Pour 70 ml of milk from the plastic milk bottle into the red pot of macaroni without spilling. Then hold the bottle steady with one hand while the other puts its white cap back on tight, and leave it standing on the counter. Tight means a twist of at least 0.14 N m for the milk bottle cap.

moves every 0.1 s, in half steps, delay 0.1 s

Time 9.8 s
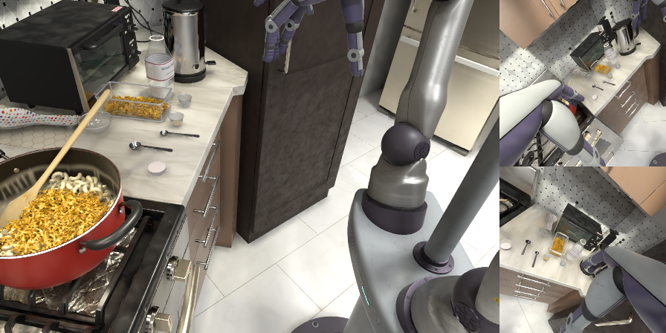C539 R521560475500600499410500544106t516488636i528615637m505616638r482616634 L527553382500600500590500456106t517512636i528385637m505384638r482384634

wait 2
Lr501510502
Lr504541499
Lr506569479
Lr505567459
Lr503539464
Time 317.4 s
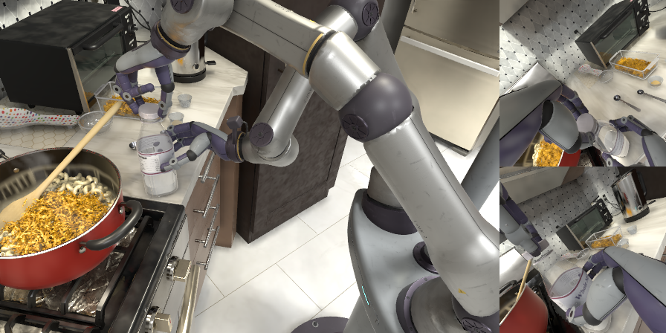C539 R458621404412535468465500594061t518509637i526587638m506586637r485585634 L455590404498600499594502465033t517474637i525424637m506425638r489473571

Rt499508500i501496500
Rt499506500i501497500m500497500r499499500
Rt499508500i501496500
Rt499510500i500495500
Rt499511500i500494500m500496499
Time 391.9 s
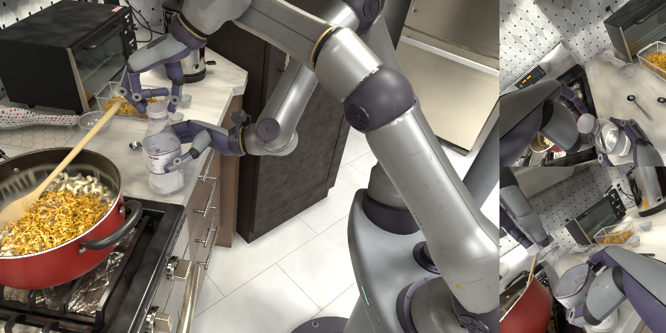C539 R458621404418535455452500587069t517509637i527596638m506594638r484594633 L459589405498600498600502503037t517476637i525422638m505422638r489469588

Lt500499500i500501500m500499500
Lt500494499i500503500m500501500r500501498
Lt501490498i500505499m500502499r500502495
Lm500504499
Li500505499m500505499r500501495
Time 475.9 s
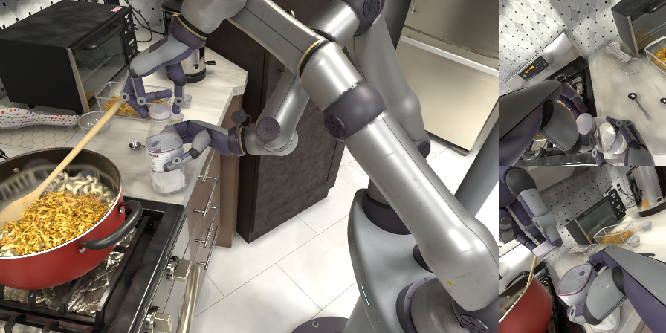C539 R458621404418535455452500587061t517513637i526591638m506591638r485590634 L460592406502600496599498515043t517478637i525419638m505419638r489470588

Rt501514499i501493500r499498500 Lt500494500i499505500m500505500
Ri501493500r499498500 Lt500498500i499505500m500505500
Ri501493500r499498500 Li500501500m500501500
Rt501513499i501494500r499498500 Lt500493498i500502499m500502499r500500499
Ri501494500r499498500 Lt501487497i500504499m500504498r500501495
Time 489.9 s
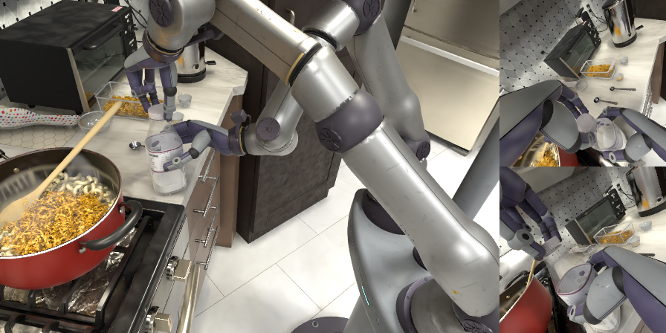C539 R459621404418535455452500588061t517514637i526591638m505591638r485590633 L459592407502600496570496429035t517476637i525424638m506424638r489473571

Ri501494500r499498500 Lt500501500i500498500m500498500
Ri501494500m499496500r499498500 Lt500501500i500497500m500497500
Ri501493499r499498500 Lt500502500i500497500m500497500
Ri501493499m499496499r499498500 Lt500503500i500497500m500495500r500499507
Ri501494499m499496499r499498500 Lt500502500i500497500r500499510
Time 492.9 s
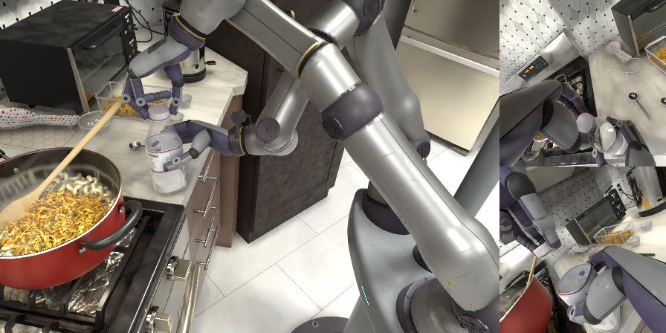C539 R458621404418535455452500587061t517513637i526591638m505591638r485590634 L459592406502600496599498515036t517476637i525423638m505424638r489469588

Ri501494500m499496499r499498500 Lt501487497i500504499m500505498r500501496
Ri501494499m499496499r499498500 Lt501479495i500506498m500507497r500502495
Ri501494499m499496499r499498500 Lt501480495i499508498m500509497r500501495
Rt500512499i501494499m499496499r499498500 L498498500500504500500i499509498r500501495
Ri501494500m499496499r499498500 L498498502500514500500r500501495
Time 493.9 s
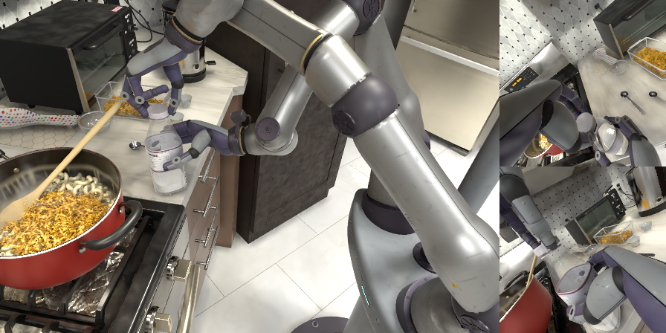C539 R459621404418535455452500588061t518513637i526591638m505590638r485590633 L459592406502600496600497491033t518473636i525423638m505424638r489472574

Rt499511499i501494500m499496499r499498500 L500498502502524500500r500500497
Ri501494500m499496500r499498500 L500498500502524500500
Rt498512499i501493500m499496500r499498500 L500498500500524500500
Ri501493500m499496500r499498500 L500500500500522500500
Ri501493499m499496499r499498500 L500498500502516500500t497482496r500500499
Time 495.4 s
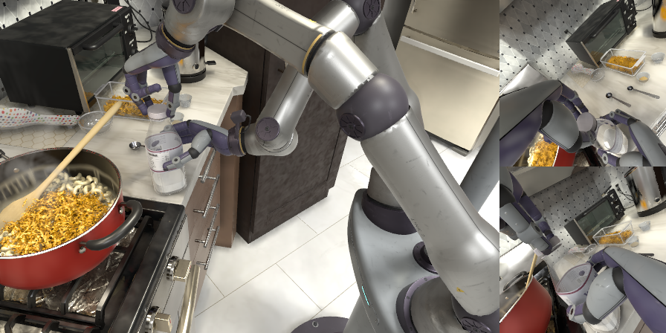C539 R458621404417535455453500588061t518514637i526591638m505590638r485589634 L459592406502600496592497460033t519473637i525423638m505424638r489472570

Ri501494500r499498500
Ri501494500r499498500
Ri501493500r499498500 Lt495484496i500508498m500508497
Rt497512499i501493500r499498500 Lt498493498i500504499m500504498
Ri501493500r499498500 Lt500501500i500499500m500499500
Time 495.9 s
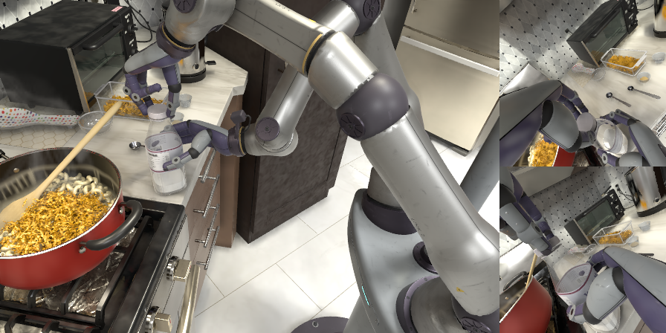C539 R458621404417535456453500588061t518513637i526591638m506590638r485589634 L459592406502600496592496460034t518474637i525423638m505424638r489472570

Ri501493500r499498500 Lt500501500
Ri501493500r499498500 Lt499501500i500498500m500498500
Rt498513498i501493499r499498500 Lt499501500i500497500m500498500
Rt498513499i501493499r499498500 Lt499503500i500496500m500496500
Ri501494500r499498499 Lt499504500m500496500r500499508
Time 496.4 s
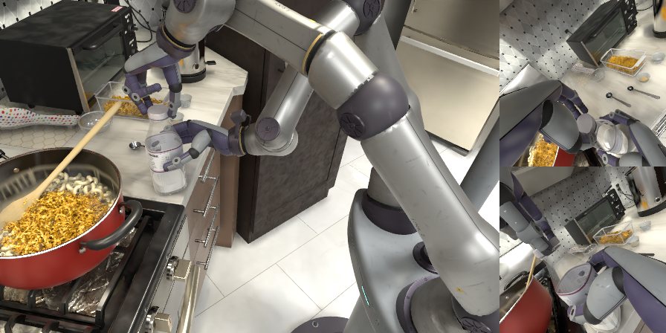C539 R458621404418535455452500588060t516513637i526590638m506590638r485590634 L459592407502600496591497460041t519478637i525419638m506421638r489472570

Rt499512499i501494500r499498499 Lt498503499i500499500r500499512
Rt499511499i501495500r499498500 Lt498501499r500499512
Rt500511499i501495500r499498500 Lt499499500r500498509
Ri501495500r499498500 L500498500500490500500r500498506
Rt500512499i501494500r499498500 L500498500500476502500r500498504
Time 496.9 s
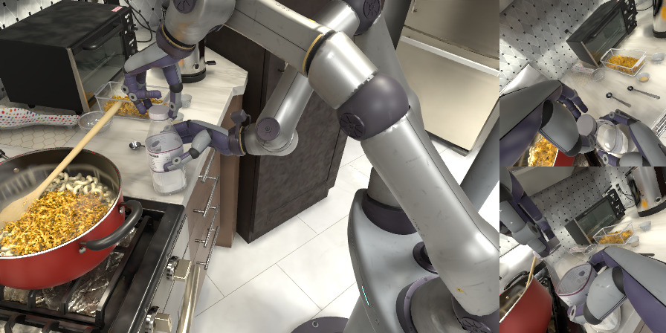C539 R458621404418535455452500588061t516513637i526591638m505590638r485590633 L459592406502600496593497462045t517480637i525418638m506418638r489470586

Ri501494499m499496500r499498500 L500498502498468502500
Rt500513499i501494499m499496500r499498500 L498496502498466502500
Ri501494500m499496500r499498500 L498498502500476500500r500500501
Rt500512499i501494500m499496499r499498500 L500500500500490500500
Rt500511499i501494500m499496499r499498500
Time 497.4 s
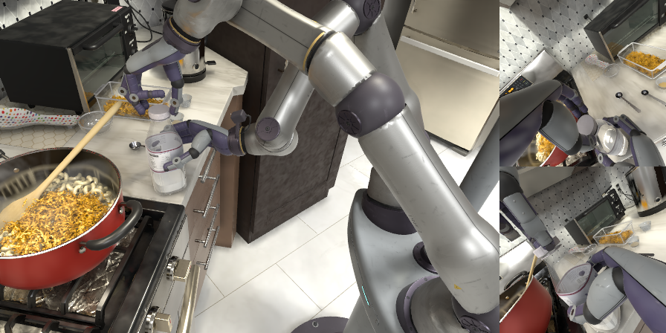C539 R458621404418535455452500588061t516513637i526591638m505591638r485590634 L459591407502600497599498485045t517479637i525418638m506418638r489469588

Ri501494499m499496499r499498500
Ri501494499m499496499r499498500 Lt500498500i500501500m500502500
Rt500512499i501494500m499496500r499498500 Lt500494500i500505500m500506500
Ri501494500m499496500r499498500 Lt500499500
Rt500511499i501494500m499496500r499498500 Li500505500m500506500
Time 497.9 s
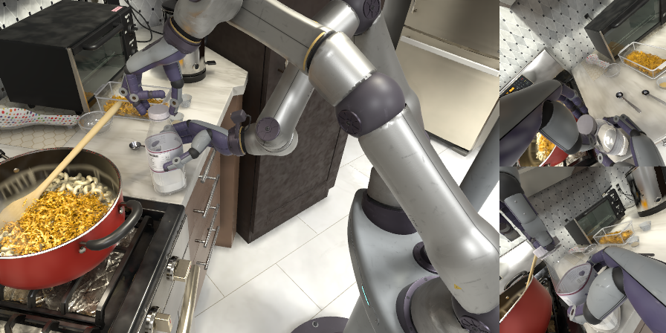C539 R458621404418535455452500588061t517514637i526591638m506591638r485590634 L459591407502600496599498484038t517477637i525422638m506423638r489469588

Ri501494500m499496499r499498500 Li500505500m500501500
Ri501494500m499496499r499498500
Ri501494500m499496499r499498500 Li500505500
Ri501494499m499496499r499498500 Lt500494499i500501500m500503499r500500499
Ri501494499m499496499r499498500 Lt500491498i500501499m500505498r500501495
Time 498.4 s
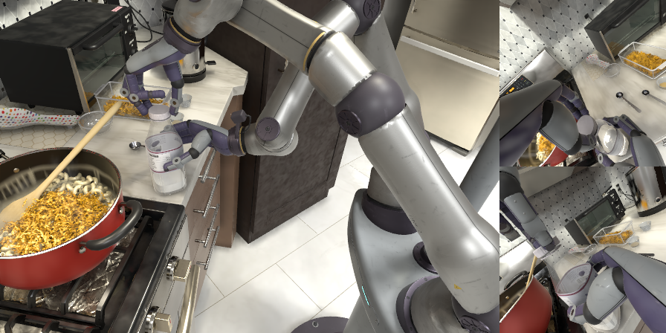C539 R459621404418535455452500588061t516513637i526591638m506591638r485590634 L459591407502600496599498484037t516479637i524426638m506424638r489469588

Rt501512499i501494500m499496500r499498500 L500500500500506500500i500501499m500504499
Ri501494500m499496500r499498500 L500500500500514500500t501492499i500503499m500504499r500501495
Ri501494500m499496500r499498500 L500500500500518498500t500491499i500504499m500505499r500501495
Ri501494500m499496499r499498500 L500500500500520498500i500505499r500501495
Rt500511499i501494500m499496499r499498500 L500500500500520500500r500501495
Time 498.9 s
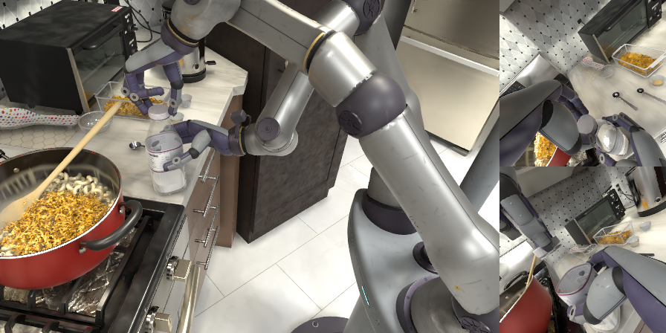C539 R458621404418535455452500588061t517513637i526591638m505591638r485590634 L459591407502600496596497472035t518477637i525425638m506426638r489471580

Ri501494500m499496499r499498500 L500500500502520500500t498490498m500505498r500501495
Rt500512499i501494500m499496500r499498500 L500500500502520498500t497488498i500506499m500505498r500501495
Ri501493500m499496500r499498500 L500500500500520498500t497487498i500507499m500506498r500500495
Ri501493500m499496500r499498500 L500500500500518500500t496487497r500500495
Ri501494499m499496499r499498500 L500500500502512500500t495487497
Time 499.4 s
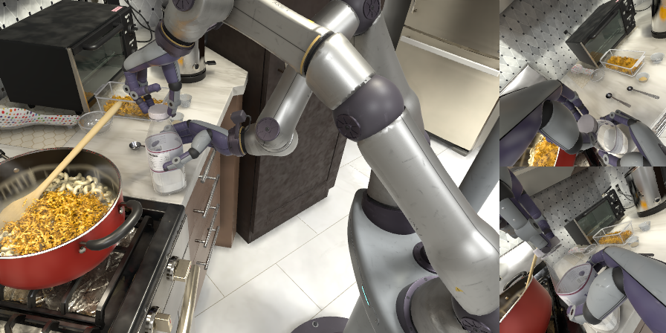C539 R458621404417535456453500588061t517513637i526591638m506590638r485590634 L459591407502600496590497456034t520477637i525425638m505426638r489472572

R500500500500500500500i501494499m499496499r499498500 L500500500500496500500t494487497
Rt499512499i501494500m499496499r499498500
Ri501494500m499497500r499498500
Ri501494500m499497500r499498500
Ri501494500m499497500r499498500
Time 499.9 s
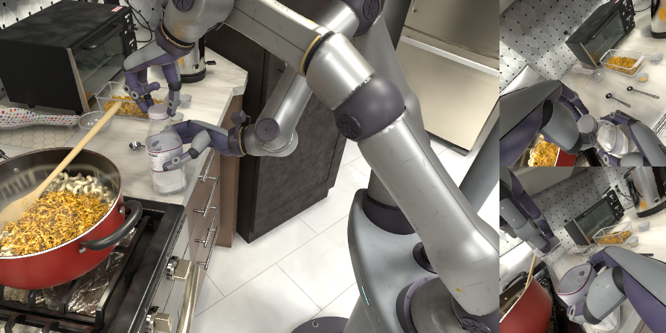C539 R458621404417535456453500588061t517513637i526591638m506590638r485589634 L459591407502600496591497458034t519476637i525425638m506426638r489472570

Ri501494500m499496499r499498500 Lt496493499i500504499m500504499
Rt499511499i501494500m499497499r499498500 Lt499499500i500501500m500501500
Ri501494500r499498500 Lt500501500i500499500m500499500
Rt499512499i501494500m499497500r499498499 Lt500501500i500498500m500498500
Ri501494500m499496500r499498499 Lt499501500i500498500m500497500
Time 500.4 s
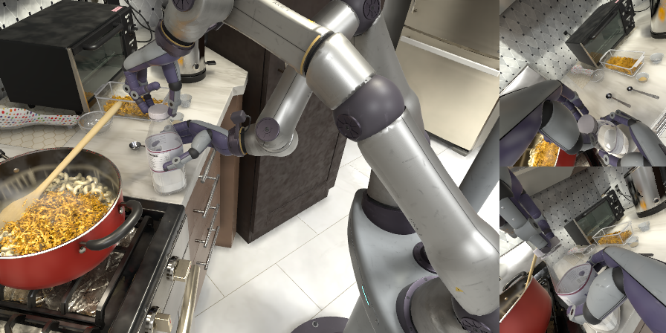C539 R458621404417535456453500588061t517513637i526591638m505591638r485590634 L459591407502600496591497458038t520478637i525424638m506424638r489472570

Rt499513499i501493500m499496500r499498500 Lt499502500i500497500m500497500
Ri501494499m499496499r499498500 Lt498507500i501491500m500491500r500500505
Rt500512499i501494499m499496499r499498500 Lt498508500i501490500m500490500r500499510
Ri501494499m499496499r499498500 Lt498505500r500499510
Rt500511499i501494500m499497500r499498500 Lt498501500r500498510
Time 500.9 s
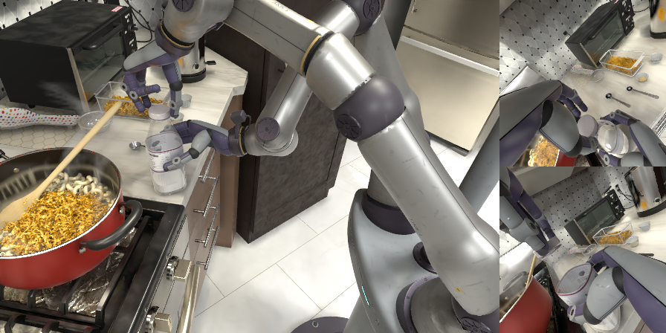C539 R458621404417535456453500588061t517513637i526590638m506590638r485590634 L459591407502600496590497457056t518486637i526413638m506413638r489471579

Ri501495500m499497500r499498500 Lr500498508
Ri501495500r499498500
Ri501495500m499497499r499498500 L502494498r500499503
Ri501494500m499496499r499498500 L506478492
Ri501494500m499496499r499498500 L513466477r500500501
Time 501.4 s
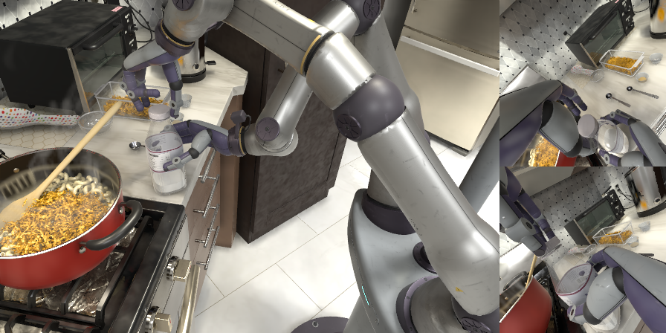C539 R458621404417535456453500588061t517513637i526591638m505591638r485590634 L459589406502600496590497457056t517485637i526413638m505413638r489469587

Rt500512499i501494500m499496500r499498500 L521468453
Rt500513499i501494500m499496500r499498500 L528474428502500500500
Ri501494500m499496500r499498500 L535482410
Ri501494500m499496499r499498500 L538486404502500502500
Rt500512499i501494500m499496499r499498500 L538488402502500502500
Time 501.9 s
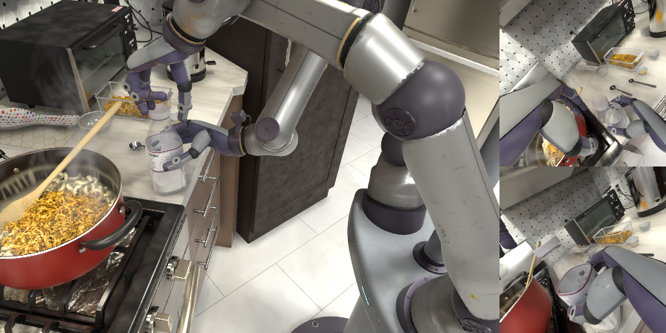C539 R458621404417535456453500588061t517513637i526591638m505591638r485590634 L467583386501600497590498457056t517485637i526413638m505413638r489469588

Ri501494499m499496499r499498500 L536490404502500500500
Ri501494499m499496499r499498500 L535492408502500500500
Ri501494500m499496500r499498500 L531492420
Rt501512499i501494500m499496500r499498500 L526494432502502500500
Ri501494500m499496499r499498500 L521494445
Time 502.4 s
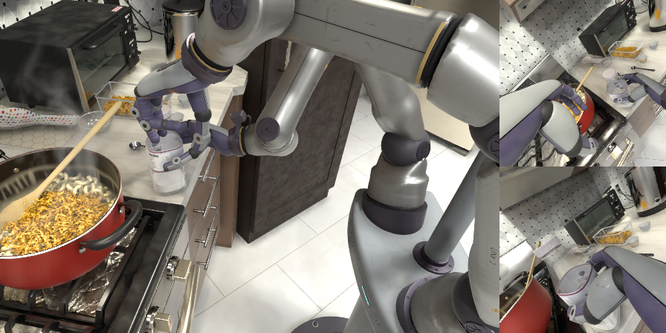C539 R458621404417535456453500588061t517513637i526591638m505591638r485590634 L476581363500600500590500457056t517485637i526413638m506413638r489469588

Rt501511499i501494500m499496499r499498500 L516494459
Ri501494500m499496499r499498500 L510498473
Ri501494500m499496500r499498499 L505500486
Rt501512499i501494500m499496500r499498499
Ri501494499m499496499r499498500
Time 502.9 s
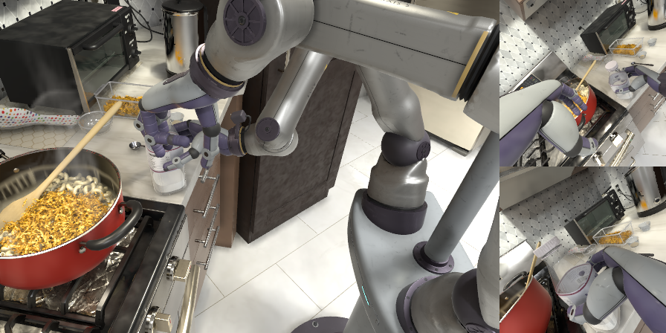C539 R458621404417535456453500588061t517513637i526591638m505591638r485590633 L479580356500600500590500457056t517485637i526413638m505413638r489469588

Ri501494499m499496499r499498500
R500498500i501494500m499496499r499498500
R498494500t500511499i501494500m499496499r499498500
R496492502i501494500m499496499r499498500
R490492505502500502500t501512499i501494500m499496500r499498500
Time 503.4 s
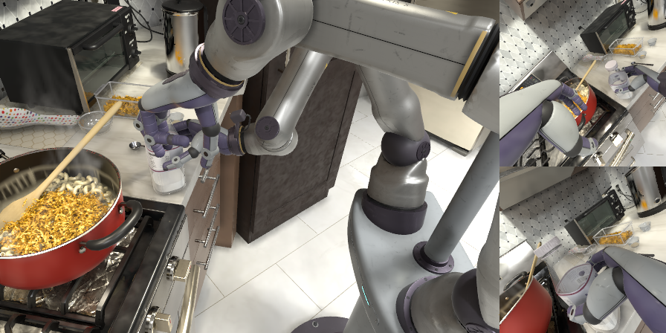C539 R458620404417535456453500588061t517513637i526591638m506591638r485590634 L479580357500600500590500457056t517485637i526413638m506413638r489469588

R486492507i501494500m499496500r499498500
R482496507504500502500i501494500m499496500r499498500
R482498509i501494500m499496499r499498500
R484504507502500502500i501494500m499496499r499498500
R488504505502500502500i501494499m499496499r499498500
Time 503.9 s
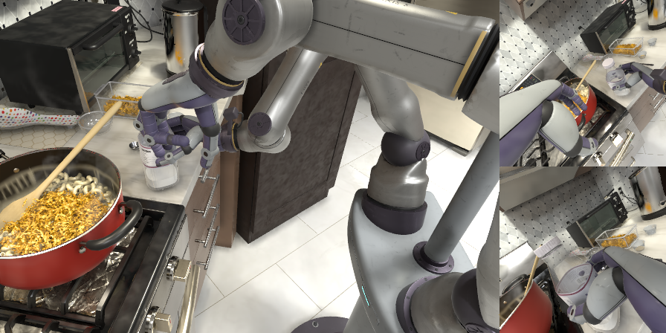C539 R454620406417535456453497588061t517513637i526591638m506591638r485590634 L479580357500600500590500457056t517485637i526413638m505413638r489469588

Ri501494499m499496499r499498500
Ri501494499m499496499r499498500
R500500500i501494500m499496499r499498500
Ri501494500m499496499r499498500
Rt501511499i501494500m499496499r499498500
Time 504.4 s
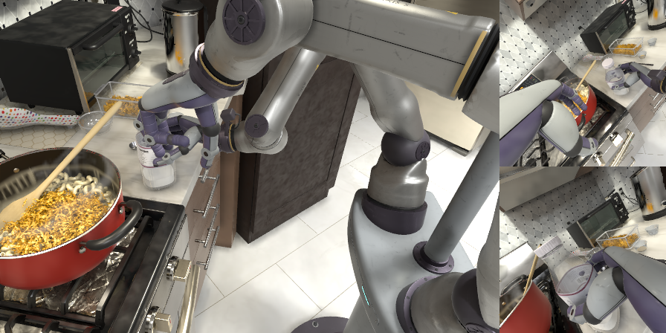C539 R453620406417535457453496588061t517513637i526591638m506591638r485590634 L479580357500600500590500457056t517485637i526413638m505413638r489469588

R500502500t501512499i501494500m499496500r499498500
R500504500i501494500m499496500r499498500
R500504500i501494500m499496500r499498500
R500504500i501494500m499496499r499498500
R500504500i501494500m499496499r499498500
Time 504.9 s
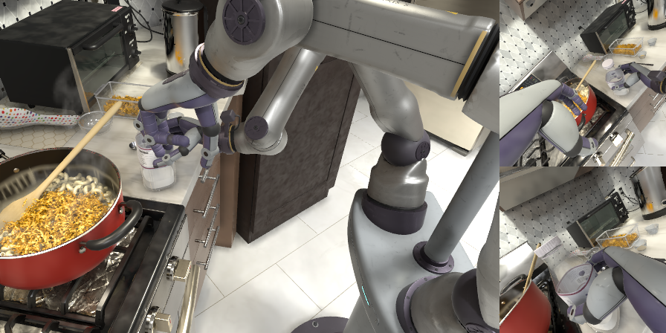C539 R453621406417535457453496588061t517513637i526591638m506591638r485590634 L479580357500600500590500457056t517485637i526413638m505413638r489469588

R500504500t501511499i501494500m499496499r499498499
R500504500i501494500m499496499r499498499
R500506500t501512499i501494500m499496500r499498500
R500500500t500512499i501493500m499496500r499498500
Ri501493500m499496500r499498500
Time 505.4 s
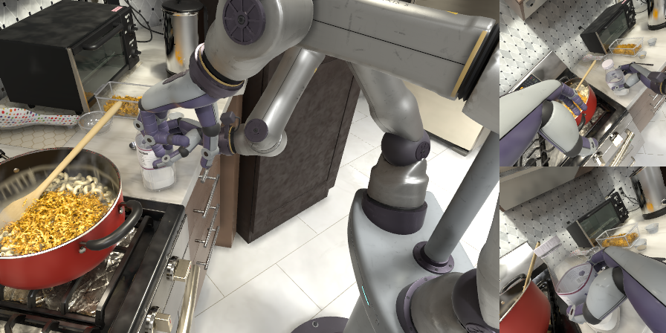C539 R453621406417534457453496588061t518513637i526591638m506591638r485590634 L479580357500600500590500457056t517485637i526413638m505413638r489469588

Ri501493500m499496499r499498500
R500500500i501493499m499496499r499498500
Ri501493499m499496499r499498500
Ri501494499m499496499r499498500
Rt500509500i501496500m499497500r499499500
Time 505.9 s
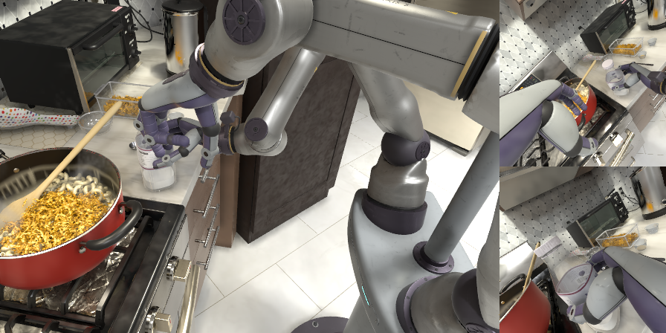C539 R453621406417535457453496588061t517513637i526591638m505590638r485590634 L479580357500600500590500457056t517485637i526413638m505413638r489469588

Rt500502500i500499500m500499500
Rt500499500i500501500m500501500r500501500
Rt500499500i500501500m500501500r500502500
Rt500499500i500502500m500502500r500502500
Rt500498500i500502500m500503500r500503500
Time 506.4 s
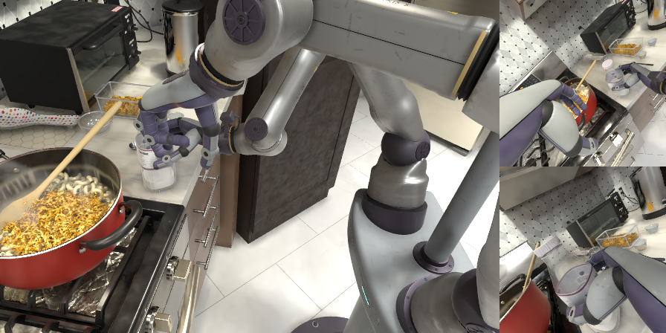C539 R453621406417535457453496588066t517511637i526593638m505593638r485592634 L479580357500600500590500457056t517485637i526413638m505413638r489469588

Rt500494500i501506501m500506500r499506500
Rt499488499i501511500m500510499r499511500
Rt499485499i501512500m500514499r499513500
Rt500487500i501512500m500513500r499511500
Rt500492500i501507500r499509500
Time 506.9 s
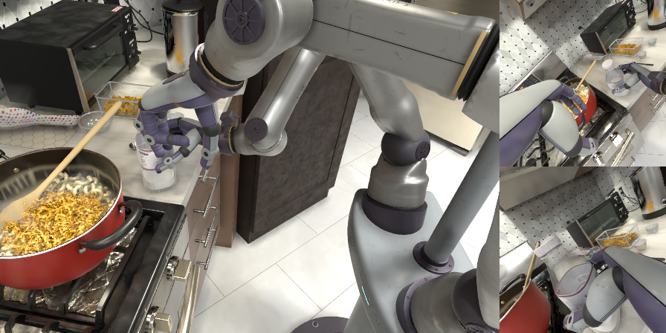C539 R453621406417535457453496588097t517494637i528608638m505608638r483607634 L479580357500600500590500457056t517485637i526413638m506413638r489469588

hold
hold
hold
R514498507
R529494514
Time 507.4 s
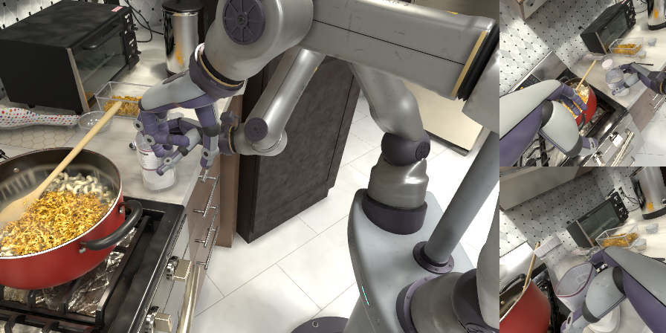C539 R454621407417535457453496588103t517491637i528611638m506611638r483612634 L479580356500600500590500457056t517485637i526413638m506413638r489469588

R543490522
R554488527
R560482531
R562476532
R562470530
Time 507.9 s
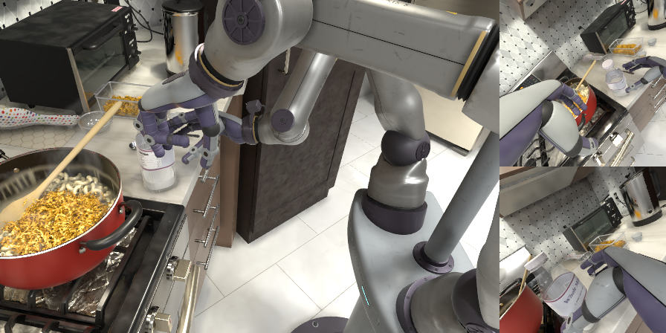C539 R469617415417534457453496588103t517491637i528611638m506611638r483612634 L479580357500600500590500457056t517485637i526413638m506413638r489469588

R554470527
R545472521
R537476518
R527482514
R519488511
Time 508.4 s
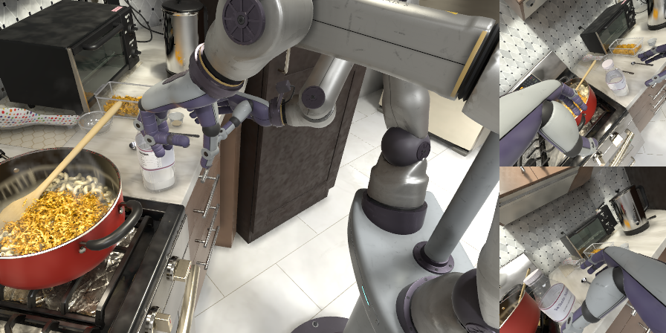C539 R480610420417535457453496588103t517491637i528611638m506611638r483612634 L479580357500600500590500457056t517485637i526413638m506413638r489469588

R510494505
hold
hold
R500500500
hold
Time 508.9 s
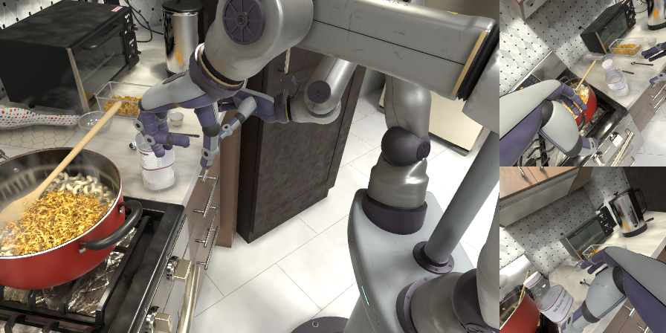C539 R482609421417535457453496588103t517491637i528611638m505611638r483612634 L479580357500600500590500457056t517485637i526413638m505413638r489469588

hold
hold
hold
hold
hold
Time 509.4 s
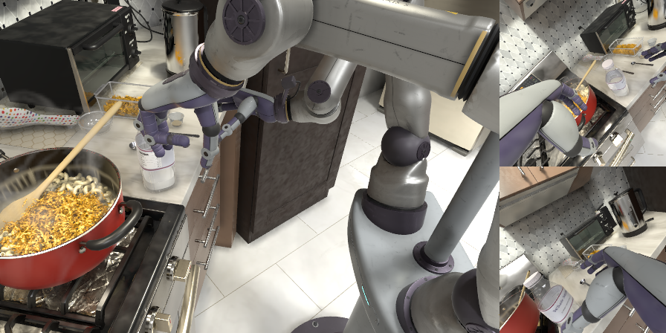C539 R482609421417535457453496588103t517491637i528611638m505611638r483612634 L479580357500600500590500457056t517485637i526413638m506413638r489469588

hold
hold
hold
hold
hold
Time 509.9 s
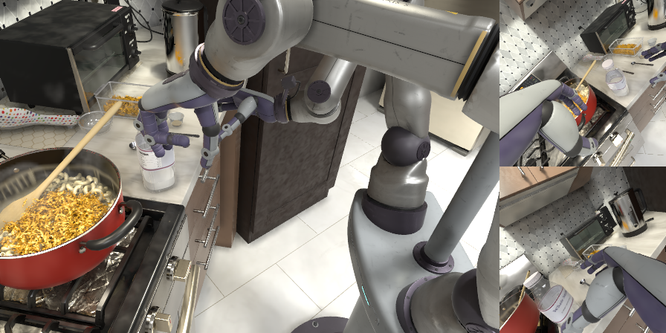C539 R482609421417535457453496588103t517491637i528611638m505611638r483612634 L479580357500600500590500457056t517485637i526413638m506413638r489469588

done
